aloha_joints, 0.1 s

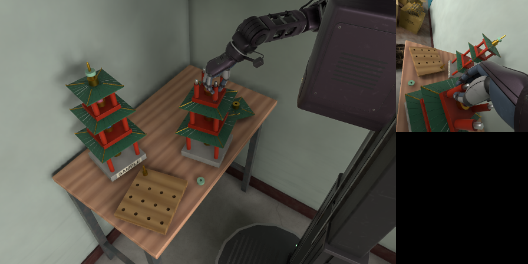R joints 17 57 -43 135 37 -62 22, 368 -128 1110, 4 0 -100, 77 64 3, 9, tips 13 29 104, 20 52 105, 4 51 105, -9 36 47, -18 35 43. Torso joints 930. Base. Camera 96 543 1703, 30 -60 -74, -90 -44 0
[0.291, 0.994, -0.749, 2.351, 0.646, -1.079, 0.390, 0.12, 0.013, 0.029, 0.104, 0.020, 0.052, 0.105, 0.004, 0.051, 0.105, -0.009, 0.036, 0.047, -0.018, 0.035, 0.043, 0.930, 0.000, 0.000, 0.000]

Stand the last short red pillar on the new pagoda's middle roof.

[0.264, 0.985, -0.761, 2.319, 0.617, -1.042, 0.378, 0.00, 0.014, 0.049, 0.095, 0.019, 0.043, 0.102, 0.004, 0.040, 0.100, -0.009, 0.036, 0.046, -0.018, 0.034, 0.043, 0.929, 0.000, 0.000, 0.000]
